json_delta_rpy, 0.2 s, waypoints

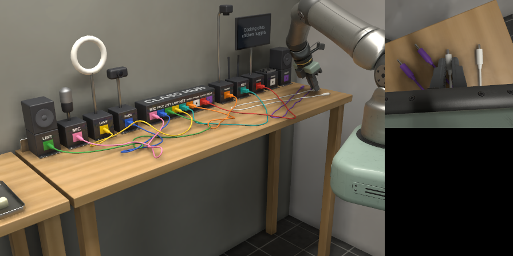R 413 -612 24, -27 -39 -88, -83 56 0, 9. Camera -73 1084 497, 50 -79 -35, -85 -53 -3

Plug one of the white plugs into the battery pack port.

{"arm": {"position": {"x": 4.5, "y": 2.3, "z": 26.0}, "rotation": {"roll": 0.4, "pitch": 0.3, "yaw": 6.0}, "grip": 0.00}}
